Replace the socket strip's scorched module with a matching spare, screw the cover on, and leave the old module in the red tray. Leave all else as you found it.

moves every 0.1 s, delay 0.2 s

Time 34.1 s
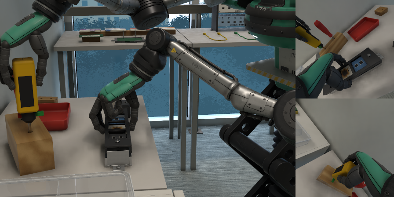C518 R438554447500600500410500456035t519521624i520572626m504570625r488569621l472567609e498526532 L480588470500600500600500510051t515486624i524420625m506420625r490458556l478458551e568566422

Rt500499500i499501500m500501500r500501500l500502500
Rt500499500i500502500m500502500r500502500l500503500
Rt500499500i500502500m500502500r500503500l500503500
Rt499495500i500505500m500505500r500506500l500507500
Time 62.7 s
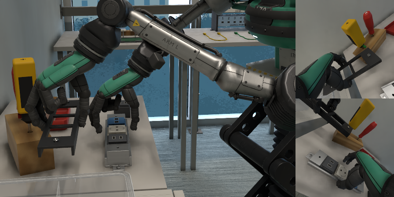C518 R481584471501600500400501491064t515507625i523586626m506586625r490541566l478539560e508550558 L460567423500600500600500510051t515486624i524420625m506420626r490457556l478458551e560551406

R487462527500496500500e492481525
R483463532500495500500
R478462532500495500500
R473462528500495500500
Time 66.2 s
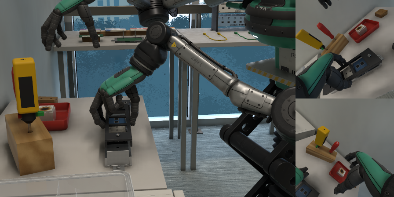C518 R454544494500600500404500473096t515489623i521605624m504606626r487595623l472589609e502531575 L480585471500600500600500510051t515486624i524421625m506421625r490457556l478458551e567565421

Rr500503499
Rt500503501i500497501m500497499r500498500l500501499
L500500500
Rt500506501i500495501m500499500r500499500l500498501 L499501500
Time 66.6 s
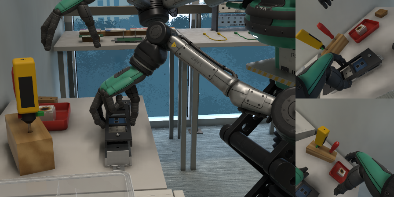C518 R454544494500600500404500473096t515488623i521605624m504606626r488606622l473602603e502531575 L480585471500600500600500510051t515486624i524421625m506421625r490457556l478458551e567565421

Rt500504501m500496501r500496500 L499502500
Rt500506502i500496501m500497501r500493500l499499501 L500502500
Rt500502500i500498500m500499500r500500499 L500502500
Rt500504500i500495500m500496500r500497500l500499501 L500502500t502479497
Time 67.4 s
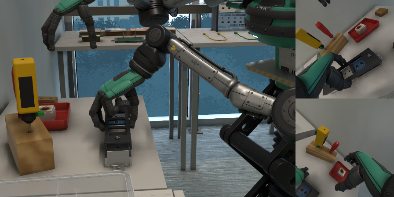C518 R454544494500600500404500473082t515498625i521594625m504597626r488596622l472595607e502531575 L480587470500600500600500510051t515486625i524421625m506421625r490457556l478458551e567565421

Rt500504500m500496500
Rt500501500i500499500m500500499r500496500l500498501
Rt500506500i500495500m500499499r500497500l500497501
Rt500503500i500497500m500496500
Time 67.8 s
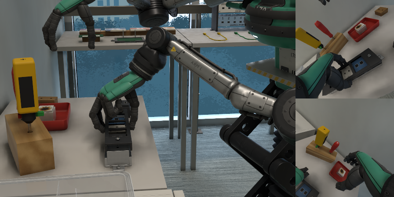C518 R454544494500600500404500473073t515503625i521590625m504593625r488590622l472592608e502531575 L480587470500600500600500510051t515486625i524421625m506421625r490457556l478458551e568565421

Rm500495501
Rt500503500i500498500m500498500r500499500
Rt500499500i500501500m500499500
Rt500503500i500499500m500499500
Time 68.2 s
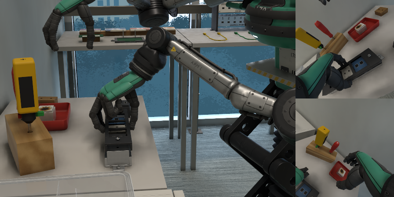C518 R454544494500600500404500473065t515507625i521586625m504589625r488588622l472590609e502531575 L480587470500600500600500510051t515486625i524421625m506421625r490457556l478458551e568565421

Rt500499500i500501500m500498500
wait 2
L500500499
hold
L500501500
L500502500
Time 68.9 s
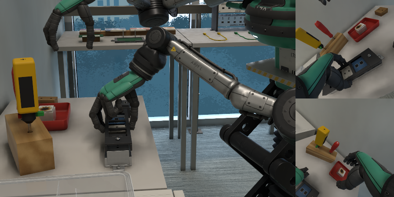C518 R454544494500600500404500473065t515507625i521587625m504587625r488588622l472590609e502531575 L480587470500600500600500510051t515486625i524421625m506421625r490457556l478458551e568565421

L500503500
L501503500
L501503500
L500503500
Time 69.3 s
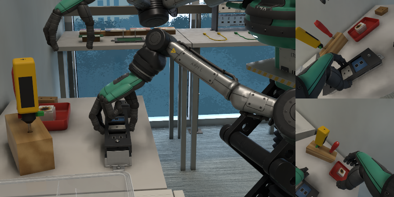C518 R454544494500600500404500473065t515507625i521587625m504587625r488588622l472590609e502531575 L480589470500600500600500510051t515486625i524421625m506421625r490457556l478458551e568565421

L500503500
L500503500
hold
hold
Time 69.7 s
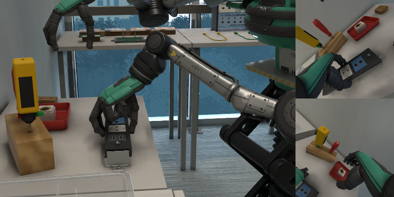C518 R454544494500600500404500473065t515507625i521587625m504587625r488588622l472590609e502531575 L480590470500600500600500510051t515486625i524421625m506421625r490457556l478458551e568566421

hold
R498496494 Lt500489499i499505499m500505499
R495492486 Lt500499500i500500501m500501500
R491487474500499500500 Lt500501500i500499500m500499500
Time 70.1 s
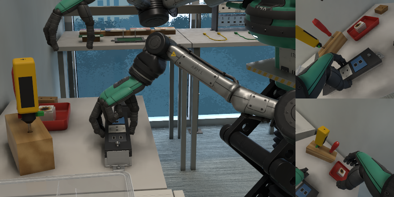C518 R454544493500600500404500473065t515506625i521587625m504587625r488588622l472590609e502531574 L480590470500600500600500510051t515486625i524420625m506420625r490457556l478458551e568566421

R488483464500498500500 Lt500501500i500499500m500499500
R485481457500498500500 Lt500502500i500498500m500498500
R484482453500498500500 Lt500502500i500497500m500497500
R483488450500497500500e492481453 Lt500508500i500492500m500492500r500501504l500501503
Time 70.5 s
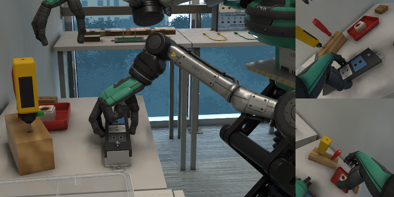C518 R448536476501600500404501471065t515506625i521587625m504587625r488588622l472590609e496527558 L480590470500600500600500510056t515489625i524418626m506418625r490457556l478458551e568566421

R482494449e496481454 L501499500t500503500i500497500m500497500r500501503
R483500451499498501500 L501495500t500505500i500495500m500495500r500502506l501502506
R485504456499498501500 L500489500t500503500m500497500r500501504l501501503
R489504468 L500479500i500497500m500496500l500500503
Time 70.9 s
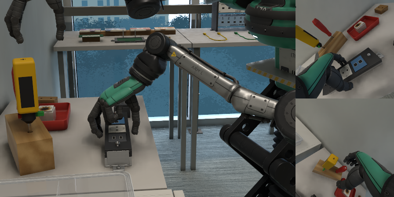C518 R442534457501600500405501468065t515506625i521587625m504587625r488588622l472590609e495519537 L480590470500600500600500510066t515494625i524413626m506413625r490459560l478460554e568566421

R493503480500499501500 L501473499500500501500t500502500i500498500r500500502l500500502
R496501491 L502473496503499503500t500502500r500500502
R499501498 L504478492506498505500i500499500m500499500r500500502l501500502
L506483488509496508500r500500502
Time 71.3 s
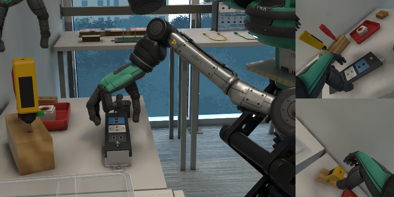C518 R438535447501600501406501467065t515506625i521587625m504587625r488588622l472590609e497515527 L480578469497600503599503511074t515498625i524409626m506409625r490459564l478460558e567564420

L507487486512495510500i500499500m500499500l501500501
L508489485514496511500l500501501
L509489484514496511500r500501501e534505483
L509489484514495511500
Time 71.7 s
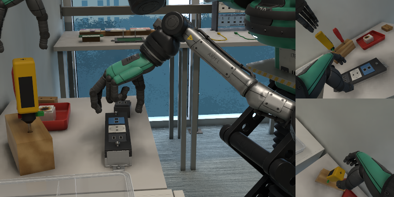C518 R438535447500600500406500467065t515506625i521587625m504587625r488588622l472590609e496516527 L483573464483597518597514518075t515498625i524408626m507408625r490459565l479461559e577568415

L508490484513495511500t500501500i500499500m500499500
L508490485513495511500
L508490485514495511500
L508490485514495512500
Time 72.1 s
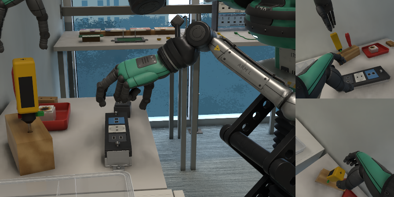C518 R438535447500600500406500467065t515506625i521587625m504587625r488588622l472590609e496516527 L486567458463585536591527530077t515499625i524408626m507407625r490460566l478461560e593569410

L508490484513495512500
L509491485513496511500
L508491485514496511500t500501500i500499500m500499500
L508490485514495511500
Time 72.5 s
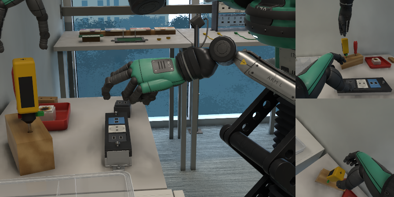C518 R438535447500600500406500467065t515506625i521587625m504587625r488588622l472590609e496516527 L489563452448571548585534541077t515499625i524408626m507407625r490460566l478461560e609569409

L508491485513495511500
L507491486513495512500
L507491486514495512500
L507491486514495511500
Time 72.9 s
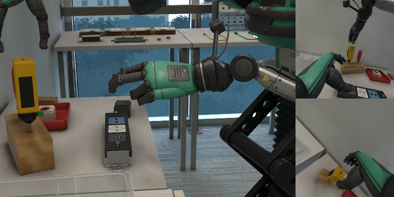C518 R438535447500600500406500467065t515506625i521587625m504587625r488588622l472590609e496516527 L492558446434550556575539554079t515500625i524407626m507407625r490460566l478461560e621569414

L507492486513495511500
L507492487512496511500
L507492488512496510500t500501500i500499500m500499500
L505494491509497507500
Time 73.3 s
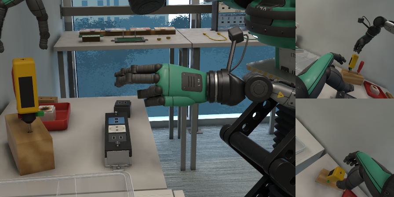C518 R438535447500600500406500467065t515506625i521587625m504587625r488588622l472590609e496516527 L495553439423524559563539567079t515500625i524407626m507407625r490460566l478461560e629570422

L503497495506498505500
L501498497
hold
hold
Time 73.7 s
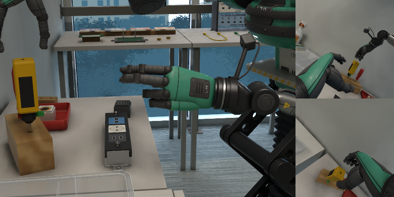C518 R438535447500600500406500467065t515506625i521587625m504587625r488588622l472590609e496516527 L496551437420514558559538572081t515501625i524406626m507406625r490460566l478461560e632570426

hold
hold
L500500501
L499500501
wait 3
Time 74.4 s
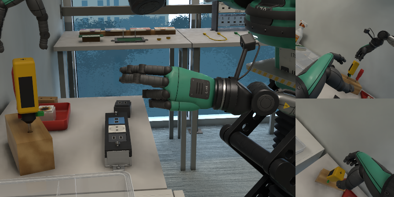C518 R438535447500600500406500467065t515506625i521587625m504587625r488588622l472590609e496516527 L496551437420515558559538572081t515501625i524406626m507406625r490460566l478461560e631570426

R500502500
R501506499
R501513499499501501500
R501518500
R500522500
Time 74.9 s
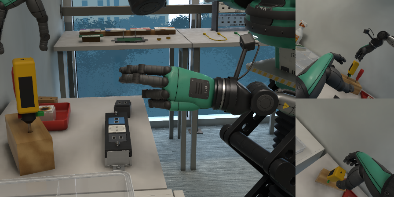C518 R438537447500600500406500467065t515506625i521587625m504587625r488588622l472590609e497518528 L496551437420515558559538572081t515501625i524406626m507406625r490460566l478461560e631570426

R500525500
R500524500
R500522500
R500516500
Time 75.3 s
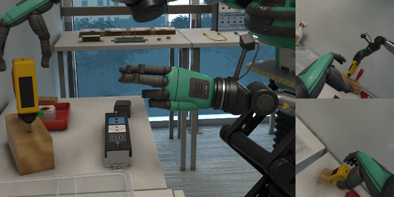C518 R438548447499600500405499467065t515506625i521587625m504587625r488588622l472590609e497523529 L496551437420515558559538572081t515501625i524406626m507406625r490460566l478461560e631570426

R500510501
hold
R501501500
hold
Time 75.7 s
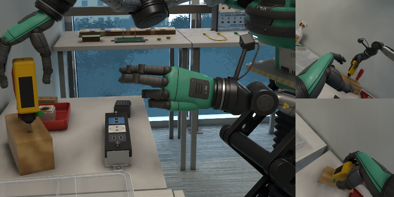C518 R438554447499600499405499468065t515506625i521587625m504587625r488588622l472590609e498526530 L496551437420515558559538572081t515501625i524406626m507406625r490460566l478461560e631570426

Rt500504500i500495500m500495500r500495500l500494500
hold
Ri500495500m500495500r500495500l500494500
Rt500504500i500495500m500495500r500495500l500494500
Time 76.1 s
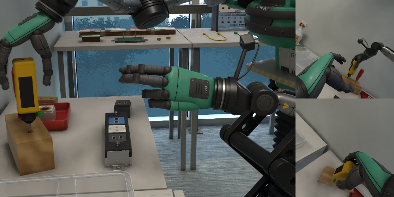C518 R438554447499600499405499467059t515509625i521583625m504584625r488584622l473584609e498526530 L496551437420515558559538572081t515501625i524406626m507406625r490460566l478461560e631570426

Ri500495500m500495500r500495500l500494500
Rt500504500i500495500m500495500r500495500l500494500
Rt500504500i500495500m500495500r500495500l500494500
Rt500504500i500495500m500495500r500495500l500494500
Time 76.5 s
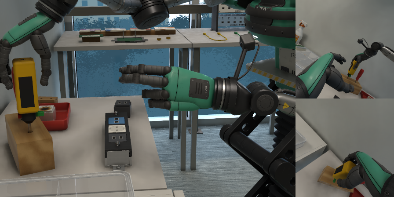C518 R438554447499600499405499467048t515514625i521577625m504577625r488578622l472576609e498526530 L496551437420515558559538572081t515501625i524406626m507406625r490460566l478461560e631570426

Rt500505500i500495500m500495500r500495500l500495500
Rt500505500i500495500m500495500r500495500l500495500
Rt500505500i500500499m500495500r500495500l500495500
Rt500509498i500496499m500498499r500495500l500499500
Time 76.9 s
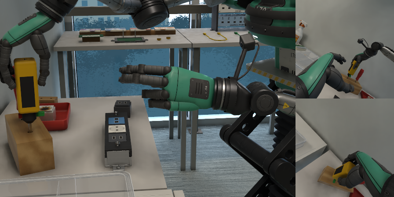C518 R438554447499600499405499467040t515517625i521572626m504572626r488572622l472570609e498526530 L496551437420515558559538572081t515501625i524406626m507406625r490460566l478461560e631570426

Rt502525494i500488497m500495498r500497499
Rt503538487i499480495m500491496r500495498
Rt503540485i499478494m500489496r500494498
Rt503540485i499477493m500488496l500498500
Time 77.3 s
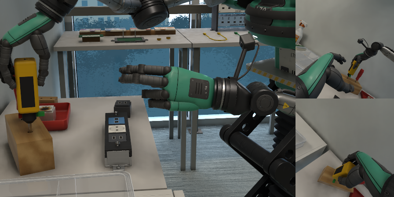C518 R438554447499600499405499467036t516520624i521571625m504571625r488571621l472569609e498526530 L496551437420515558559538572081t515501625i524406626m507406625r490460566l478461560e631570426

Ri500476493
hold
hold
Lm500501500
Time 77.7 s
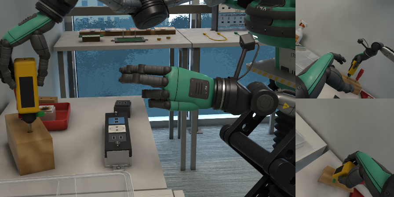C518 R438554447499600499405499467035t516521624i521571625m504571625r487571621l472567609e498526530 L496551437420515558559538572081t515501625i524406626m507406625r490460566l478461560e631570426

Lt500502500i497496500m499514497
Lt500506499i494492499m498533484
Lt501509499i494491499m499545463
Lt500509499i494493498m501532458
Lt500505499m501515472
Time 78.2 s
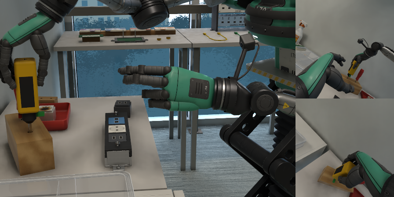C518 R438554447499600499405499467036t516521624i521571625m504571625r487571621l472567609e498526530 L496551437420515558559538572073t515507624i518397625m505441607r490460566l478461560e631570426

Rt501540485
Lm500501493
hold
R500496500 Lt500491502i500505502
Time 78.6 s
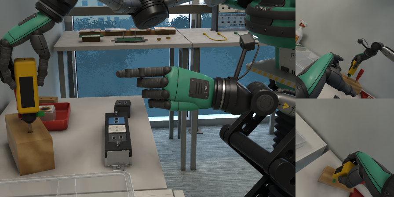C518 R438554447499600499405499467036t516521624i521571625m504571625r487571621l472567609e498526530 L496551437420515558559538572072t515512623i515394624m506456579r490460566l478461560e631570426

R500491500 Li500511502
R500481500 Lt500492501i500510501
R500471500 Lt500496500i500505500
R501462500e496479496 Lt500499500i500499500
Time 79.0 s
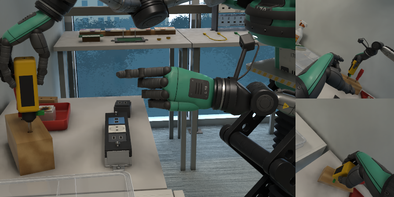C518 R438551447500600499405499467036t516521624i521571625m504571625r487571622l472567609e498524530 L496551437420515558559538572060t515504625i515403626m506456574r490460566l478461560e631570426

R502459500 Lt500496501i500506501r500500499l501500499
R508464501501498500500 Lt500499500i500501500r500499500l501500500
R519474500501494500500 Lt500497500i500503500
R533487498500488500500 Lt500490501i500509501m500500497r500499498l500499498
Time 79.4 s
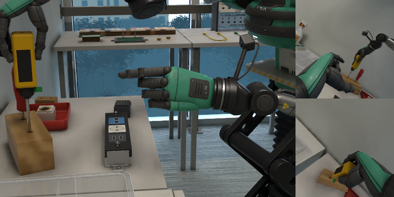C518 R440535447500600500406499466036t515521624i521571625m504571625r487571622l472567609e496516528 L496551437420515558559538572053t515500625i515408626m506456574r490460566l479461559e631570426

R546499498500483500500 Lt501482500i501518500r500500497l501500497
R554506498500481500500 Lt500503499i500495499m500500501r500501501l500500501
R557509498500481499500e501518518 Lr500500502l500500502
R556509497500481499500e502515515 Lt499512499r500500502
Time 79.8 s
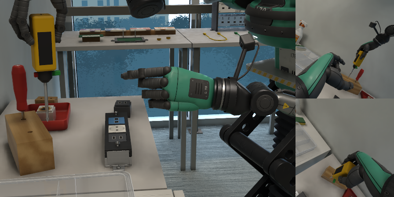C518 R458533446499600500416499446036t515521624i521571625m504571625r487571622l472567609e496522535 L496551437420515558559538572037t516489625i515418626m506456572r490460564l479461558e631570426

R552509497500482499500e503514510
R543507498501485499500e503511506
R530505499501489499500e502507503
R517502499500494499500e501504502
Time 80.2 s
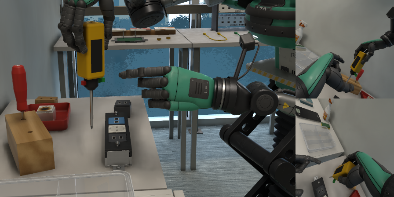C518 R478537446499600500431499428036t515521624i521571625m504571625r487571622l472567609e497528540 L496551437420515558559538572055t515500625i515406625m506456574r490460566l479461560e631570426

hold
R501499500500499500500t500540485r501494499
hold
hold
